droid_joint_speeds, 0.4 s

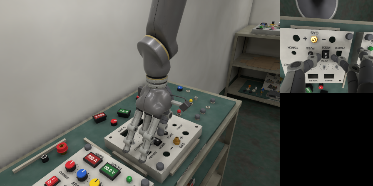R joints -24 41 -8 124 21 19 -103, 468 132 90, 0 4 -100, -1 100 4, 29, tips 0 -28 176, 30 103 173, 0 25 178, -30 104 172. Torso joints 939. Base. Camera 179 510 501, 60 -65 -48, -75 -66 -5

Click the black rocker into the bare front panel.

[-0.02, -0.03, -0.01, 0.01, -0.02, 0.03, 0.01, 0.90, 0.000, 0.012, -0.002, 0.000, 0.000, 0.000, 0.000, -0.014, 0.000, 0.000, 0.000, 0.000, 0.000, 0.000, 0.000, 0.000]
